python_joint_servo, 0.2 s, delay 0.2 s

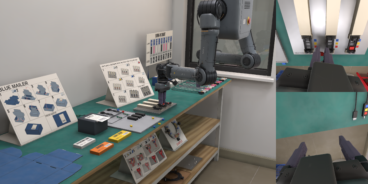R joints -29 -10 16 125 -10 -95 -9, 250 -300 911, 0 0 -100, 0 -100 0, 94. L joints -4 3 -28 97 7 -92 9, 366 88 860, 0 0 -100, -20 -98 0, 13. Torso joints 587. Base. Camera -551 2058 1476, 47 -85 -25, -87 -49 1
right.servo_j([-0.505, -0.178, 0.284, 2.185, -0.178, -1.653, -0.156])
right.gripper.move(0.094)
left.servo_j([-0.078, 0.044, -0.481, 1.689, 0.130, -1.603, 0.150])
left.gripper.move(0.013)
torso.move(0.587)
base.move(0.000, 0.000, 0.000)

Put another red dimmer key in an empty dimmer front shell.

right.servo_j([-0.503, -0.180, 0.285, 2.184, -0.178, -1.654, -0.158])
left.servo_j([-0.029, 0.015, -0.543, 1.607, 0.226, -1.574, 0.304])
left.gripper.move(0.009)
